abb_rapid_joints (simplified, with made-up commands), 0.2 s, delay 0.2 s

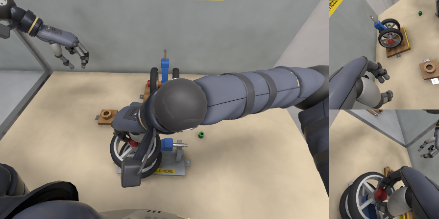R joints 87 7 -78 130 -114 76 -132, 269 128 180, 4 0 -100, 24 97 1, 24, tips 16 28 124, 24 68 125, 6 67 125, -10 42 57, -22 41 52. L joints 67 75 -48 85 111 -85 -50, 500 430 202, 0 0 -100, -50 87 0, 24, tips 15 -27 124, 24 -66 125, 6 -67 126, -10 -40 66, -21 -39 60. Torso joints 687. Base. Camera 123 16 530, 59 13 -80, 21 -98 0
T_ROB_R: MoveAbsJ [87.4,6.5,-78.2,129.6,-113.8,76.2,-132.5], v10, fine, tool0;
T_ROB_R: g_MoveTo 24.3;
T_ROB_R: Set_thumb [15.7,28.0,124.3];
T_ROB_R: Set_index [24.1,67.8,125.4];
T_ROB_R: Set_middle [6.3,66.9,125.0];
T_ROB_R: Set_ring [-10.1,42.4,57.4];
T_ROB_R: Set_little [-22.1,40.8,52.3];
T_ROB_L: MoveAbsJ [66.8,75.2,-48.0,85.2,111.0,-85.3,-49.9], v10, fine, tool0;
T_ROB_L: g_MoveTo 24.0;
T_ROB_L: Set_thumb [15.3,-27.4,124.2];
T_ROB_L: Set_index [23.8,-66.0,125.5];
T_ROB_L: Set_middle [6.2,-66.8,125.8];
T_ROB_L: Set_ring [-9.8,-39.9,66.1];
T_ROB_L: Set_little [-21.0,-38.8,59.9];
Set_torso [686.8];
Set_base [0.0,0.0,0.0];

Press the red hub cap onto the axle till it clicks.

T_ROB_R: g_MoveTo 27.6;
T_ROB_R: Set_thumb [15.6,25.6,124.6];
T_ROB_R: Set_index [24.2,70.5,125.5];
T_ROB_R: Set_middle [6.3,69.2,125.2];
T_ROB_R: Set_ring [-10.3,42.4,57.2];
T_ROB_R: Set_little [-21.7,40.7,52.3];
T_ROB_L: Set_thumb [15.5,-27.4,124.2];
T_ROB_L: Set_index [23.7,-65.4,125.5];
T_ROB_L: Set_middle [6.1,-66.9,125.8];
T_ROB_L: Set_ring [-9.9,-39.9,65.9];
T_ROB_L: Set_little [-20.8,-38.7,60.0];
